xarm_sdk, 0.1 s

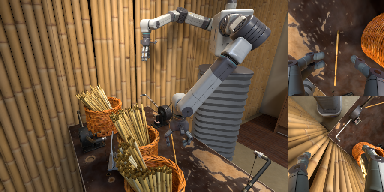R 555 108 460, 0 0 -100, 0 100 0, 126, tips 0 -75 146, 12 74 147, -12 74 147. L 265 634 101, 0 -1 -100, 98 18 0, 62, tips 0 46 145, 12 -33 134, -12 -33 134. Camera 261 1326 625, 23 -90 -36, -97 -25 -1
right.set_servo_cartesian([555.4, 107.9, 460.3, -179.9, -0.1, 180.0])
right.set_gripper_position(850)
right.move_thumb(0.0, -74.9, 145.6)
right.move_index(11.5, 73.6, 146.7)
right.move_middle(-11.5, 73.6, 146.7)
left.set_servo_cartesian([264.8, 633.8, 100.7, -179.8, 0.4, 100.4])
left.set_gripper_position(419)
left.move_thumb(0.0, 46.3, 145.1)
left.move_index(11.5, -32.9, 133.8)
left.move_middle(-11.5, -32.9, 133.8)

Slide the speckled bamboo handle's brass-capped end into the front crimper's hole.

left.set_servo_cartesian([263.7, 634.0, 68.8, -179.9, 0.2, 100.5])
left.set_gripper_position(305)
left.move_thumb(0.0, 37.3, 135.1)
left.move_index(11.5, -22.9, 130.8)
left.move_middle(-11.5, -22.9, 130.8)
